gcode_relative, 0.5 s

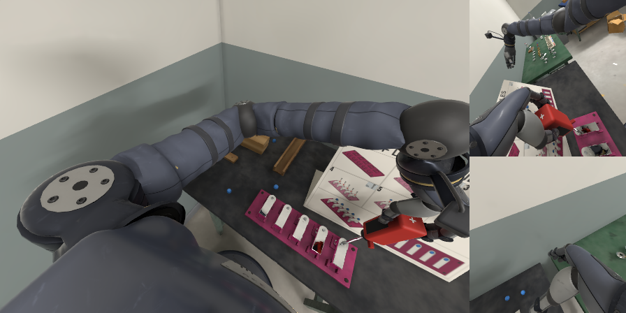R 617 -614 1127, 38 57 -73, 70 -69 -17, 96, tips 15 -12 123, 21 106 124, 4 106 125, -13 107 122, -28 104 102. L 371 -181 1131, -2 0 -100, -18 98 0, 36, tips 15 -20 124, 24 -72 125, 6 -71 125, -10 -43 56, -22 -42 51. Base. Head 35 52. Camera 112 42 1459, 50 35 -79, 57 -82 0

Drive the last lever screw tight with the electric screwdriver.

T2 G91 G1 X0.2 Y0.4 Z-11.7 A0.2 B0.2 C-0.5 S21.1
